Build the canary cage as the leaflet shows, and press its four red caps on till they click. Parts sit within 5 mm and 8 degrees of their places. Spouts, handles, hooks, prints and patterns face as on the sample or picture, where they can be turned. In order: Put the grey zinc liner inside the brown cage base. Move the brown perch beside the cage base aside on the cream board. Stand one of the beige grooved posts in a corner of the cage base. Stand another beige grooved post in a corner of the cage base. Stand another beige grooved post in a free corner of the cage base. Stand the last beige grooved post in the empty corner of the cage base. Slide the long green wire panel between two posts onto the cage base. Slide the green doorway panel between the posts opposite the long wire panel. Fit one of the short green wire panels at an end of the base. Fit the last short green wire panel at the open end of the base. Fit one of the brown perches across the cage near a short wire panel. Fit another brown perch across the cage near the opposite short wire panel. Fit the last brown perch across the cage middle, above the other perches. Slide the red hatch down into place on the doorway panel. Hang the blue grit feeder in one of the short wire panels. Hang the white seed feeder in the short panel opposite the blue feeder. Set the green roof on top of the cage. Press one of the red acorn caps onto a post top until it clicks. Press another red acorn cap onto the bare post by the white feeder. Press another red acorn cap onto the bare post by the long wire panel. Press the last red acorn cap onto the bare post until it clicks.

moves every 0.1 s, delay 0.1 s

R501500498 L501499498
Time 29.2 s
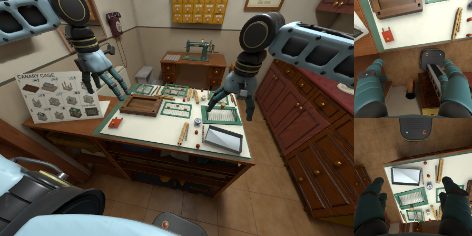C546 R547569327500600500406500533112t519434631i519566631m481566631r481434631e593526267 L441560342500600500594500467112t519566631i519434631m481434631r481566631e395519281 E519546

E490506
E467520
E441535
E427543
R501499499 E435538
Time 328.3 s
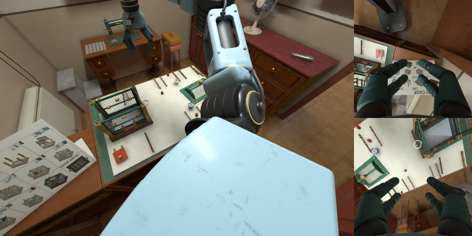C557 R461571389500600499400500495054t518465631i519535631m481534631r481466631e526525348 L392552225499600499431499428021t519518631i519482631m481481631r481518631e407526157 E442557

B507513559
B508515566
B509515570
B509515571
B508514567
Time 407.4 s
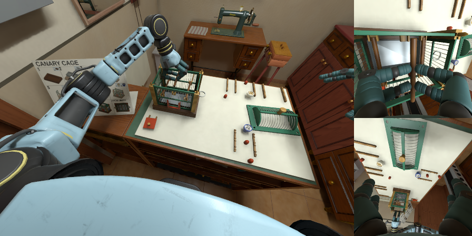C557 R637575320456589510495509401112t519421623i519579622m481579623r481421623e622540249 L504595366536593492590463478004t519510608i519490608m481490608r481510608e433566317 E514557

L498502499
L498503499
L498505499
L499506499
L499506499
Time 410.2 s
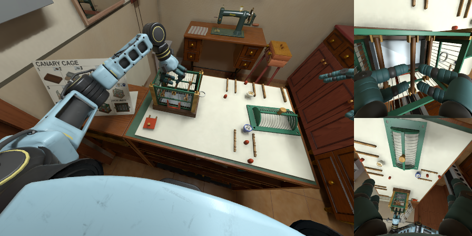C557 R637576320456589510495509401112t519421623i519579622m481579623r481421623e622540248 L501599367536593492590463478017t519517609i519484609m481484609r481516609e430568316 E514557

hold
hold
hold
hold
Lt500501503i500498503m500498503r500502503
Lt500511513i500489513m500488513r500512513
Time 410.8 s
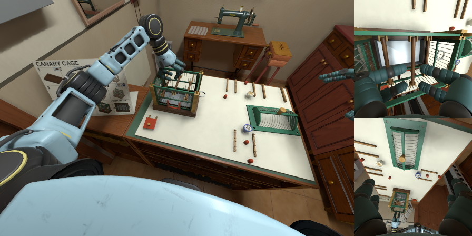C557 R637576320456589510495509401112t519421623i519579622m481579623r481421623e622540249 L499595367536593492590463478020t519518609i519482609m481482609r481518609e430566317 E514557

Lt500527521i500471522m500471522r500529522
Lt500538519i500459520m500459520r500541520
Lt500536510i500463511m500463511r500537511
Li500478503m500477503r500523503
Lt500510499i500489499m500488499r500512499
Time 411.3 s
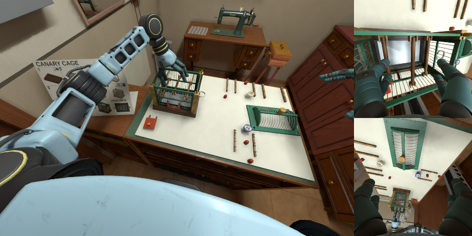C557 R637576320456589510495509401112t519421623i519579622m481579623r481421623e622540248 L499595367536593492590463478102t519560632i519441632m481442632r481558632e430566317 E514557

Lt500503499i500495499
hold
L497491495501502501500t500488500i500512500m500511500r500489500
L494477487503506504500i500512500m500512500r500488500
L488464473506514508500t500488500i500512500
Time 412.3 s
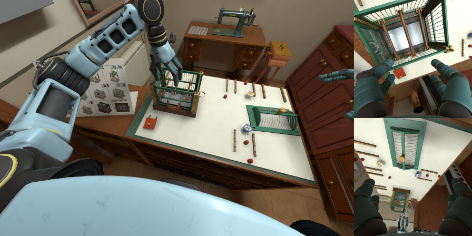C557 R637576320456589510495509401112t519421623i519579622m481579623r481421623e622540249 L492580349514599497582487444069t519542631i519456631m481454631r481546631e423555316 E514557

L483497443502538525500t500488500i500512500m500511500r500489500e498457497
L485504449500538525500t500488500i500512500m500511500r500489500e506460498
L487512456498537526500t500489500i500512500m500512500r500488500e513461499
L489520463495537526500t500495500i500511500m500512500r500488500e520463500
L489531470493536526500t500496500i500506500m500506500r500494500e527468501
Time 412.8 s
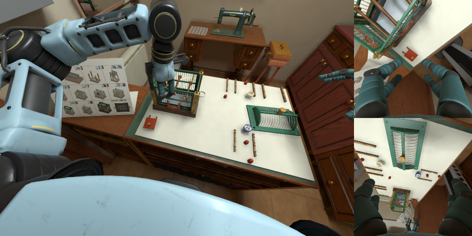C557 R637576320456589510495509401112t519421623i519579622m481579623r481421623e622540249 L486580328480598503543511410035t519524631i519473631m481470632r481530632e421539315 E514557

L488543479491535526500i500504500m500506500r500494500e533474502
L483556488490532525500t500496499i500504499m500505499r500495499e534482503
L476568497489529523500t500494498i500509497m500509497r500491497e529501507
L470572502490522518500t500501500i500501500m500502500r500498500e519516508
L467568505493515512500t500502500
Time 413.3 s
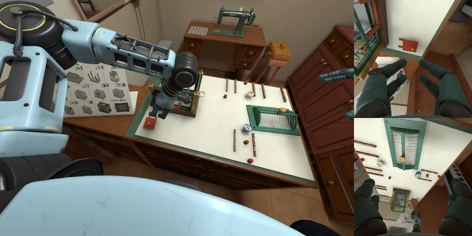C557 R637576320456589510495509401112t519421623i519579622m481579623r481421623e622540249 L479600322450586507496506400020t519518630i519482630m481480630r481520630e432530316 E514557

L469556505496509507500t500503501i500496501m500498501r500502501
L475542503
L482528501
L488517500
L492510500e494509500
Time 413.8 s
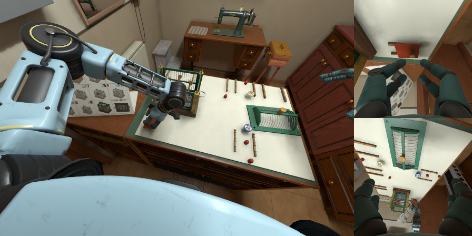C557 R637575320456589510495509401112t519421623i519579622m481579623r481421623e622540249 L469619324443582509485500401027t519521631i519479631m481479631r481521631e433538318 E514557

Le494507500
L497503500
hold
hold
hold
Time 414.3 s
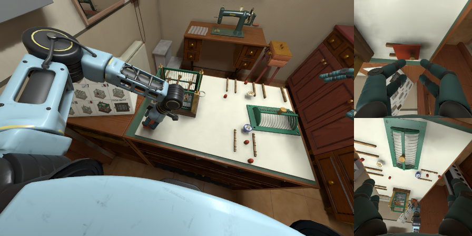C557 R637575320456589510495509401112t519421623i519579622m481579623r481421623e622540249 L468621324443582509485500401027t519521631i519478631m481479631r481521631e431540318 E514557

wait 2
L494506500
L490513501
L487517502
L487517502t500495500i500505500m500505500r500495500
L489513501
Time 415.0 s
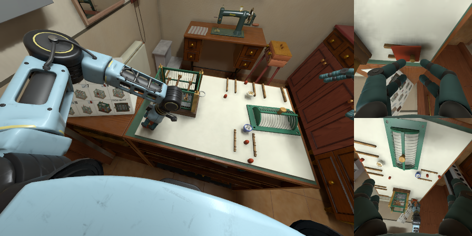C557 R637575320456589510495509401112t519421623i519579622m481579623r481421623e622540249 L466624325443582509485500401027t519521631i519478631m481479631r481521631e430541318 E514557

L492509500t500495500m500505500r500495500
Lt500495500i500505500m500505500r500495500
Lt500495500i500505500m500505500r500495500
Lt500495500m500505500r500495500
L499500499t500495500i500505500m500505500r500495500
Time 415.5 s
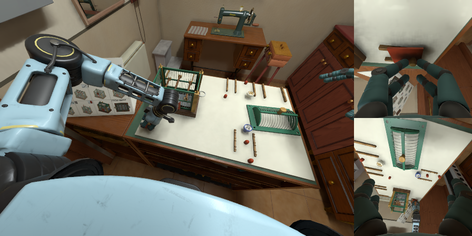C557 R637575320456589510495509401112t519421623i519579622m481579623r481421623e622540249 L464627325443582509485500401013t519514631i519485631m481486631r481514631e429543318 E514557

Lt500501500i500499500m500505500r500495500
Lt500501500m500505500r500495500
Lm500505500r500495500
Lt500498499i500502499m500501499r500499499
Lt500493498i500510497m500507497r500493497
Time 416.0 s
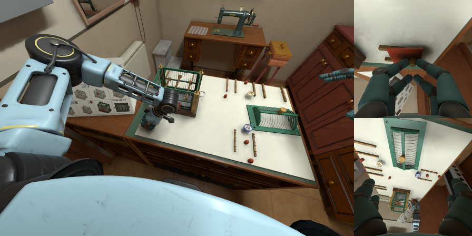C557 R637575320456589510495509401112t519421623i519579622m481579623r481421623e622540249 L464627325443582509485500401012t519513631i519485631m481492631r481508631e429543318 E514557

Lt500489496i500517494m500514493r500486493
Lt500489495i500518492m500515492r500485492
L499499499t500489495
L499495499i500517492m500515492r500485492
L499489499i500518492
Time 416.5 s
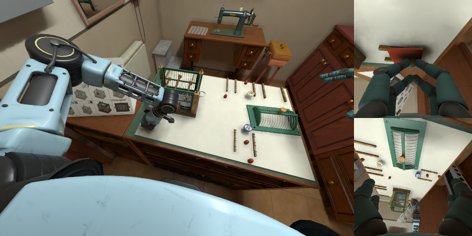C557 R637575320456589510495509401112t519421623i519579622m481579623r481421623e622540249 L464627325443582509485500401007t519511630i519487631m481495630r481505630e429543318 E514557

L499481499t500489495
L499477499
L499481499t500488495i500519491m500516491r500484491
hold
hold
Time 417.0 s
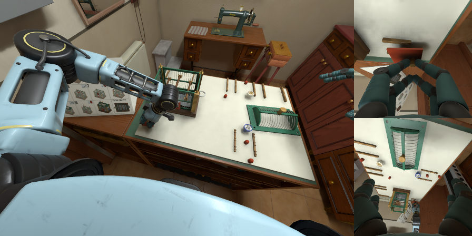C557 R637575320456589510495509401112t519421623i519579622m481579623r481421623e622540249 L464621325444582509485501401007t519510630i519487631m481495630r481505630e427540317 E514557

hold
hold
L505495492498497494500
L512493483496493486500e485496495
L522499471493488477500
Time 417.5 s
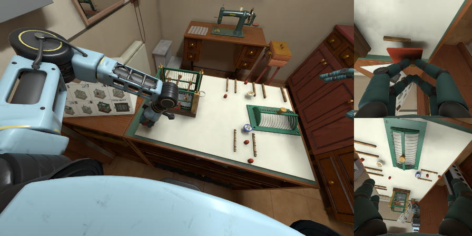C557 R637575320456589510495509401112t519421623i519579622m481579623r481421623e622540249 L465619324446584507486500401007t519510630i519488631m481495630r481505630e426540317 E514557

L530509463491483470500
L537515459490479466500
L541517459489477465500
L544514461488475465500
L545510464488473465500e474520487
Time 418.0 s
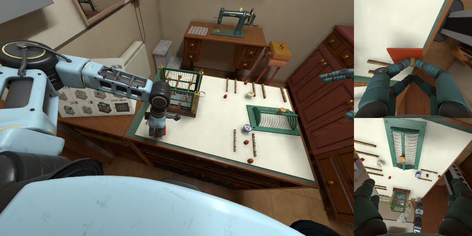C557 R637576320456589510495509401112t519421623i519579622m481579623r481421623e622540249 L479624310483598488508489401007t519510630i519488631m481495630r481505630e417544314 E514557

L546504468488472466500
L545499472488471467500
L543494478487470467500
L541490484487470468500
L538486491487469469500
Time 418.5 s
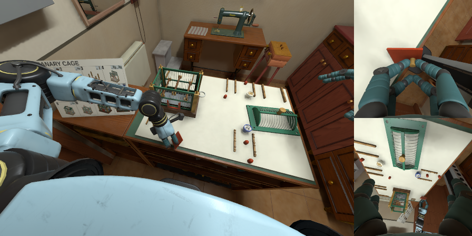C557 R637576320456589510495509401112t519421623i519579622m481579623r481421623e622540249 L498625298534591476534464413007t519510630i519488631m481495630r481505630e407552309 E514557

L535483497487469469500
L530480502487468470500
L526478507487468470500
L520477513488468471500
L514477517488469473500
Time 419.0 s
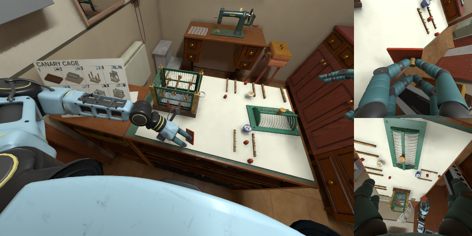C557 R637576320456589510495509401112t519421623i519579622m481579623r481421623e622540249 L512618299574566486546435440007t519510630i519487631m481495630r481505630e399559302 E514557

L508478519489472475500
L504480519490475478500
L500483518492478481500e486532470
L497486517493481484500e488535467
L495489517495483486500e490536465
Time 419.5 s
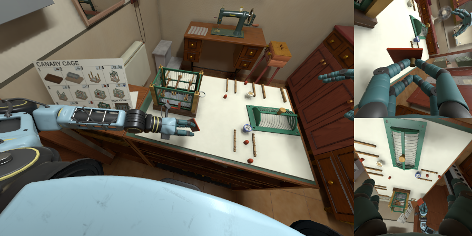C557 R637576320456589510495509401112t519421623i519579622m481579623r481421623e622540249 L516609307591540508540415466007t519510630i519487631m481495630r481505630e393567292 E514557

L493490518495484487500e493537462
L490491520495483486500e496539457
L487490523494481485500e499542450
L481489530494477482500e505547439
L474489537493472480500e514552428
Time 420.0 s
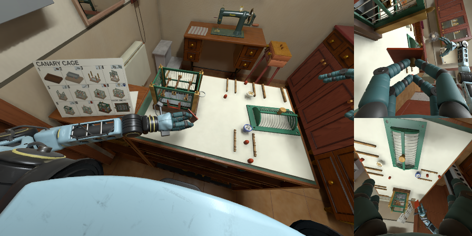C557 R637576320456589510495509401112t519421623i519579622m481579623r481421623e622540249 L514604315594523526529406481007t519510630i519488631m481495630r481505630e390581278 E514557

L466491546493468478500e525554421
L460495550493467478500e535551424
L465501546495472482500e536541444
L474505538496480487500e531530466
L485506527498487492500e524520483
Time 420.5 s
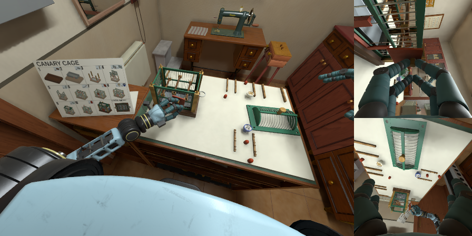C557 R637576320456589510495509401112t519421623i519579622m481579623r481421623e622540250 L502601333581503558506400497007t519510630i519487631m481495630r481505630e397599253 E514557

L492504519499492495500e517514492
L495502511e512509496
Li500520490e508506497
L498500502500499499500
hold
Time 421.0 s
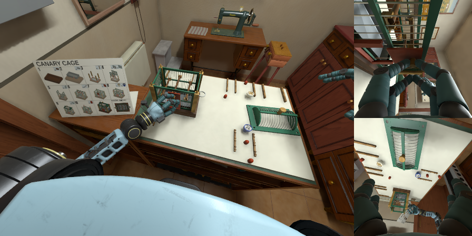C557 R637576320456589510495509401112t519421623i519579622m481579623r481421623e622540249 L499602339576499565500400498007t519510630i519488631m481495630r481505630e403604248 E514557

hold
hold
hold
L501499500502499505500
L502499501504499509500e519512490
L502500502506499512500
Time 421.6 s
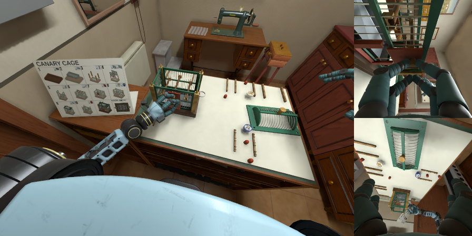C557 R637576320456589510495509401112t519421623i519579622m481579623r481421623e622540249 L499602340575499566501400498007t519510630i519488631m481495630r481505630e405605248 E514557

L502501502506499512500
L501503501504499509500
L500505500
L501505499
L502504499
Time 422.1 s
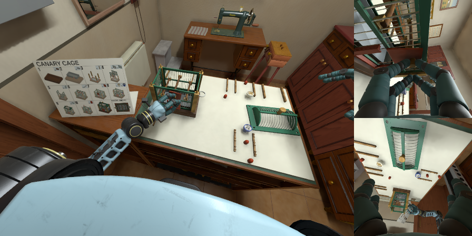C557 R637576320456589510495509401112t519421623i519579622m481579623r481421623e622540249 L500603341574505567515401492007t519511630i519488631m481495630r481505630e411609245 E514557

L503504499
L503503499499500498500
L501503500498500495500
L498504500497501491500
L496504501496501489500
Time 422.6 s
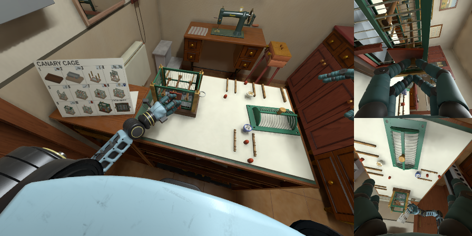C557 R637576320456589510495509401112t519421623i519579622m481579623r481421623e622540250 L501604341574504567513401491007t519512631i519489630m481495630r481505630e412610245 E514557

L495505501496501488500
L496506501497501490500i500518492
L497508501497500494500
L498510500496500498500
L497511500495500500500i500515492
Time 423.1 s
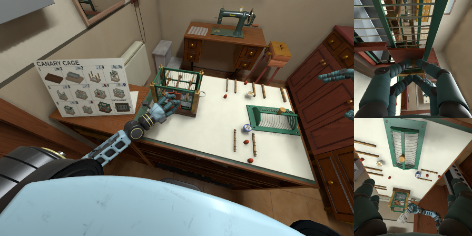C557 R637576320456589510495509401112t519421623i519579622m481579623r481421623e622540250 L500604341574496567500400494007t519513631i519491630m481495630r481505630e405605250 E514557

L498510500i500512493
Li500510495
Li500507496
Lt500481492i500506497
Lt500480492i500505498
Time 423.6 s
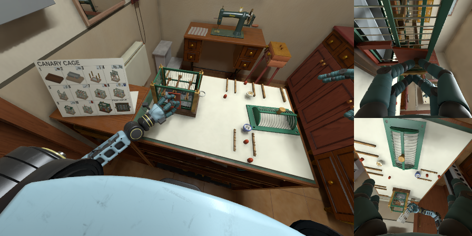C557 R637576321456589510495509401112t519421623i519579622m481579623r481421623e622540251 L499606341574497567500400496005t518518633i519496627m481495630r481505630e405605250 E514557

hold
L500505502
L500502502
L500498502
L500495502i500504498
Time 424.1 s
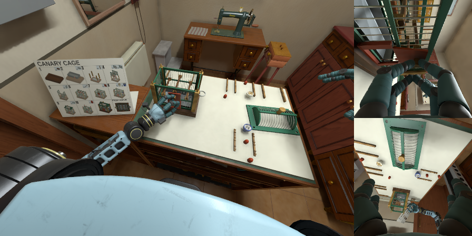C557 R637576321456589510495509401112t519421623i519579622m481579623r481421623e622540251 L499606341574498567500400497005t518517632i519496628m481495630r481505630e405606250 E514557

L500492502t501479491
L500489500t501483492i500508497
L500488499t500492497i500511495m500515492r500485492
Lt500493497i500513493m500517491r500483491
L499494499t500495498i500511495m500514493r500486493
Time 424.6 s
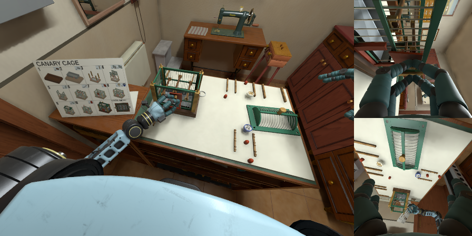C557 R637576320456589510495509401112t519421623i519579622m481579623r481421623e622540250 L499603341574499567500400498000t519505628i519493629m481495630r481505630e407607247 E514557

Lt500500502i500500502m500501501r500499501
hold
Lt500499502
Lm500501499r500499499
Lt500495498i500508497m500510496r500490496
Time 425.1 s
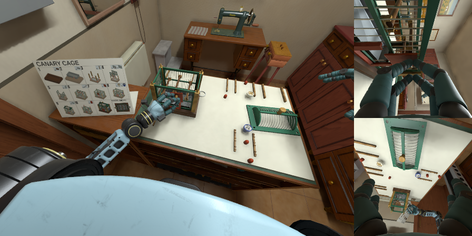C557 R637576320456589510495509401112t519421623i519579622m481579623r481421623e622540249 L499601341574499567500400499000t519507631i519493631m481493632r481507632e408608246 E514557

L500500499502500503500t500490495i500515493m500517492r500483492
L501500499503499508500t500487493i500520490m500522489r500478489
L501499499505499513500i500519490m500521489r500479489
L502499500506498515500
L501501500505498513500
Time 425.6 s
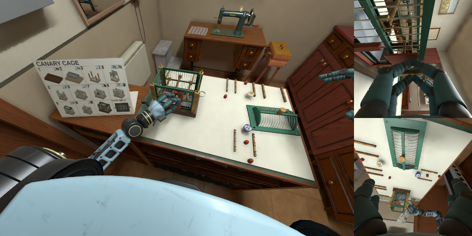C557 R637576320456589510495509401112t519421623i519579622m481579623r481421623e622540249 L500601341574502567507400496000t519505631i519494631m481495631r481505631e411609244 E514557

L500504500503499509500
L500506499
L500506499501500502500
L502504499t500493496i500512493m500514492r500486492
L503502498t500499499i500503498m500505497r500495497
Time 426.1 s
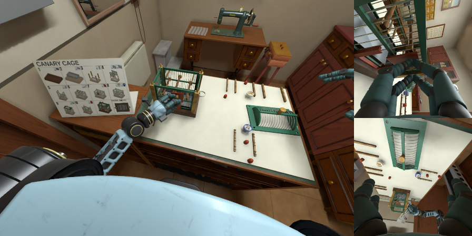C557 R637576320456589510495509401112t519421623i519579622m481579623r481421623e622540249 L500603341572508568519402492000t519505630i519494631m481495631r481505631e415611242 E514557

L501501499499500496500t500498499i500504498m500506497r500494497
L498501499498500492500t500493496i500511494m500514493r500486493
L495502500497500489500t500488494i500518490m500521489r500479489
L494502500497500488500t500488494i500519490
L494503501497500489500i500518491
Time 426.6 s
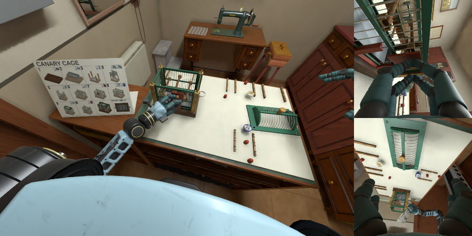C557 R637576320456589510495509401112t519421623i519579622m481579623r481421623e622540250 L501604341573505568513401493000t519505630i519494630m481495631r481505631e414610243 E514557

L495505501t500491496i500514493m500517491r500483491
L496507500498500496500t500492497i500513495m500515493r500485493
L496508499497500499500t500493497i500510495m500513494r500487494
L498507499497500500500t500491496i500512494m500515493r500485493
Lt500489495i500513493m500517491r500483491
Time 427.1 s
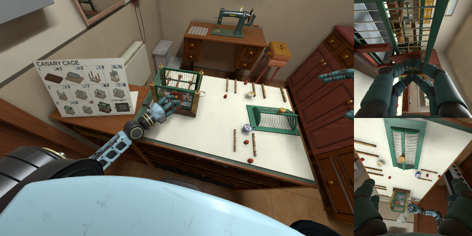C557 R637576320456589510495509401112t519421623i519579622m481579623r481421623e622540250 L499605341573499568503400496000t519507631i519495630m481494631r481506631e409608246 E514557

Lt499487494i500515492m500519490r500481490
L501504500t499486493i500516491m500521488r500479488
hold
Lm500520488r500480488
Li500514491
Lt500486493m500519489r500481489
Li500513492m500518489r500482489
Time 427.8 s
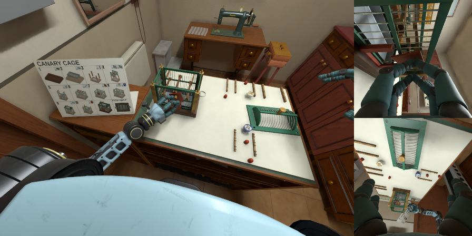C557 R637576320456589510495509401112t519421623i519579622m481579623r481421623e623540250 L499606342573500569503400497000t519508631i519497629m481495631r481505631e409608246 E514557

Lt499487493
Li500512492m500517489r500483489
Lm500516489r500484489
L501502499t500490496i500507495m500512493r500488493
L501501499t500495498i500501499m500505497r500495497
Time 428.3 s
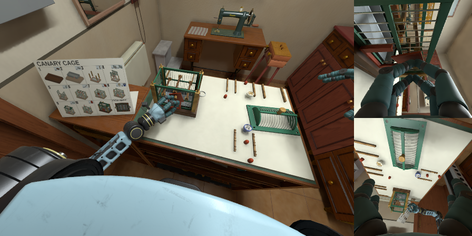C557 R637576320456589510495509401112t519421623i519579622m481579623r481421623e623540250 L499606341573500569503400497000t519509631i519498629m481495630r481505630e409608246 E514557

L501500500i500500499m500504497r500496497
L501499500
L501498500t499496499i500500499m500503498r500497498
L501498499t499500500i500496501m500497500r500503500
L501498499t500504501i500492502m500491502r500509502
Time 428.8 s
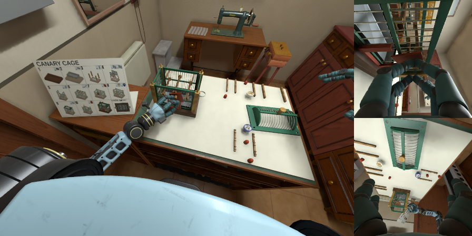C557 R637576320456589510495509401112t519421623i519579622m481579623r481421623e622540250 L499606341573501569503400498000t519509631i519495629m481494629r481506629e409608245 E514557

L502498500t500505501i500492502m500490502r500510502
L501497500t500504500m500493501r500507501
L501497499t500504500i500495501m500495501r500505501
Lr500503500
L500498499m500499500r500501500
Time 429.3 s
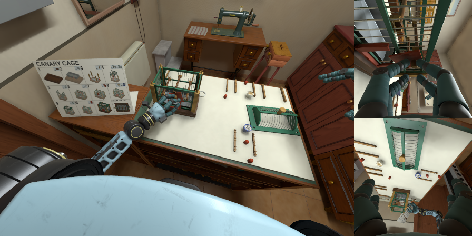C557 R637576320456589510495509401112t519421623i519579622m481579623r481421623e622540249 L500605341573501568504400498012t519514631i519486631m481484631r481516631e411609244 E514557

L501499499
Lm500501500r500499500
L500499499
Lt500499500i500501500m500501500r500498500
Lm500501500
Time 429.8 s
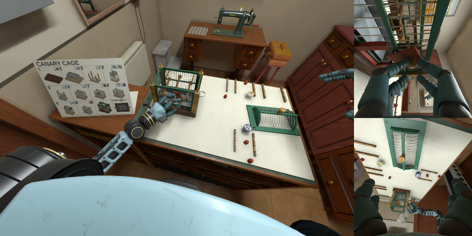C557 R637576320456589510495509401112t519421623i519579622m481579623r481421623e622540249 L500605341573501568503400498015t519516631i519485631m481484631r481516631e412610244 E514557

hold
Lm500501500
Lm500501500r500499500
hold
hold
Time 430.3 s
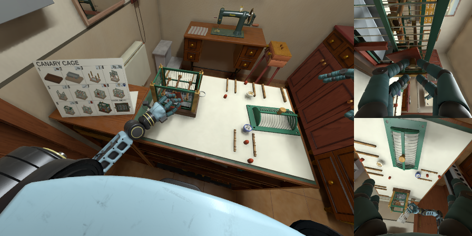C557 R637576320456589510495509401112t519421623i519579622m481579623r481421623e622540249 L500604341573501568503400498013t519515631i519485631m481485631r481514631e412610244 E514557

L501500499
L502500499
L502500499
L502500499
hold
L500499499
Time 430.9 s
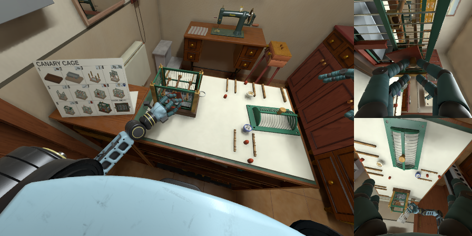C557 R637576320456589510495509401112t519421623i519579622m481579623r481421623e622540249 L501605341573501568503400498013t519515631i519486631m481485631r481514631e413610244 E514557

hold
hold
hold
Lt500494500i500505500m500505500r500495500
hold
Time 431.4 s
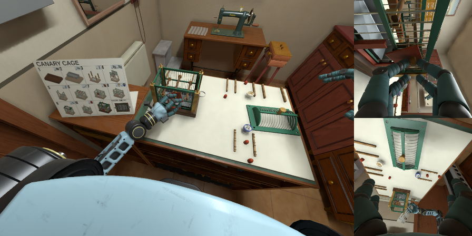C557 R637576320456589510495509401112t519421623i519579622m481579623r481421623e622540249 L501604341573501568504400498013t519515631i519486631m481485631r481514631e414610244 E514557

Lt500499500i500501500m500505500r500495500
L499500499i500500499m500505500r500495500
Lm500505500r500495500
Lm500505500r500495500
Lt500493498i500509497m500506497r500494497
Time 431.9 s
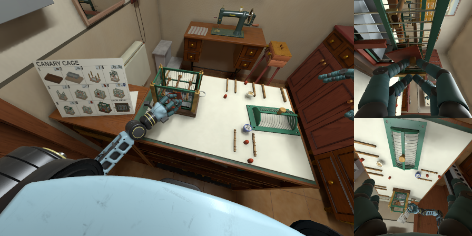C557 R637576320456589510495509401112t519421623i519579622m481579623r481421623e622540249 L501604341573501568504400498012t519513632i519486631m481492631r481507631e414610244 E514557

Lt500488495i500516494m500512493r500488493
Lt500485493i500521490m500518489r500483489
Li500520491
Li500521491r500484491
Lt500488495m500516491
